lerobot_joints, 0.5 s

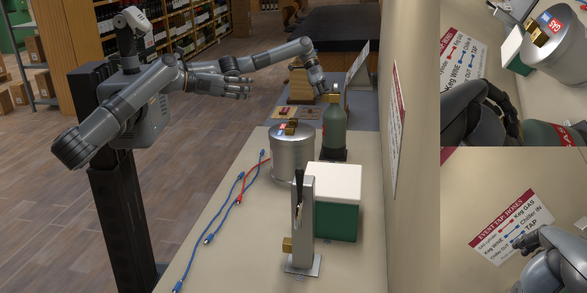R joints -9 91 46 144 -108 51 -44, 429 -124 516, 53 82 -23, 82 -56 -12, 96, tips 17 -13 122, 29 106 123, 6 107 125, -18 107 121. L joints 69 44 -18 35 84 -87 -95, 733 370 278, 36 0 -93, -10 99 -4, 0, tips 20 -40 106, 24 -49 107, 6 -45 64, -14 -43 56. Torso joints 681. Base. Camera 609 -1354 872, -18 89 -42, 98 15 -9
{"right_j1.pos": -9.4, "right_j2.pos": 91.2, "right_j3.pos": 46.2, "right_j4.pos": 143.6, "right_j5.pos": -107.9, "right_j6.pos": 51.4, "right_j7.pos": -43.8, "right_grip.pos": 100, "right_thumb_x.pos": 16.8, "right_thumb_y.pos": -12.7, "right_thumb_z.pos": 121.9, "right_index_x.pos": 29.1, "right_index_y.pos": 106.0, "right_index_z.pos": 123.5, "right_middle_x.pos": 5.6, "right_middle_y.pos": 107.0, "right_middle_z.pos": 124.6, "right_ring_x.pos": -18.0, "right_ring_y.pos": 106.8, "right_ring_z.pos": 121.1, "left_j1.pos": 68.7, "left_j2.pos": 44.1, "left_j3.pos": -18.1, "left_j4.pos": 34.7, "left_j5.pos": 84.4, "left_j6.pos": -86.9, "left_j7.pos": -94.8, "left_grip.pos": 0, "left_thumb_x.pos": 20.4, "left_thumb_y.pos": -40.1, "left_thumb_z.pos": 106.2, "left_index_x.pos": 24.2, "left_index_y.pos": -49.5, "left_index_z.pos": 107.5, "left_middle_x.pos": 5.6, "left_middle_y.pos": -44.8, "left_middle_z.pos": 63.6, "left_ring_x.pos": -13.6, "left_ring_y.pos": -43.2, "left_ring_z.pos": 56.0, "t1.pos": 681.4, "forward.pos": 0.0, "left.pos": 0.0, "turn_left.pos": 0.0}

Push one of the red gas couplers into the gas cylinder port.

{"right_j1.pos": -9.3, "right_j2.pos": 91.2, "right_j3.pos": 46.2, "right_j4.pos": 143.6, "right_j5.pos": -107.9, "right_j6.pos": 51.4, "right_j7.pos": -43.8, "right_grip.pos": 100, "right_thumb_x.pos": 16.8, "right_thumb_y.pos": -12.7, "right_thumb_z.pos": 121.9, "right_index_x.pos": 29.1, "right_index_y.pos": 105.9, "right_index_z.pos": 123.5, "right_middle_x.pos": 5.6, "right_middle_y.pos": 107.0, "right_middle_z.pos": 124.6, "right_ring_x.pos": -18.0, "right_ring_y.pos": 106.8, "right_ring_z.pos": 121.1, "left_j1.pos": 71.6, "left_j2.pos": 43.1, "left_j3.pos": -18.6, "left_j4.pos": 30.2, "left_j5.pos": 84.2, "left_j6.pos": -86.2, "left_j7.pos": -97.4, "left_grip.pos": 0, "left_thumb_x.pos": 21.3, "left_thumb_y.pos": -59.2, "left_thumb_z.pos": 95.0, "left_index_x.pos": 23.2, "left_index_y.pos": -31.8, "left_index_z.pos": 94.2, "left_middle_x.pos": 5.6, "left_middle_y.pos": -44.9, "left_middle_z.pos": 63.6, "left_ring_x.pos": -13.5, "left_ring_y.pos": -43.1, "left_ring_z.pos": 56.4, "t1.pos": 681.7, "forward.pos": -0.1, "left.pos": 0.0, "turn_left.pos": 0.0}
